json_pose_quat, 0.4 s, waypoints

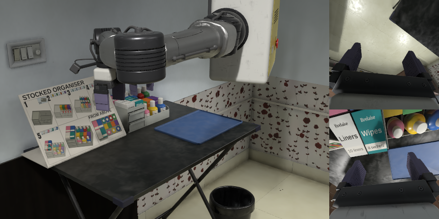R 507 -329 937, 0 0 -100, -39 -92 0, 94. L 331 342 1109, 0 0 -100, 0 -100 0, 94. Base. Camera -176 1343 1467, 31 -89 -33, -95 -32 -1
{"right": {"position": [0.507, -0.329, 0.937], "rotation": [0.001, 0.980, -0.200, -0.001], "gripper": 0.094}, "left": {"position": [0.331, 0.342, 1.109], "rotation": [0.000, 1.000, -0.001, -0.001], "gripper": 0.094}, "base": [0.000, 0.000, 0.000]}

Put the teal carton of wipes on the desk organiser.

{"right": {"position": [0.418, -0.323, 0.968], "rotation": [0.002, 0.980, -0.200, -0.004]}}
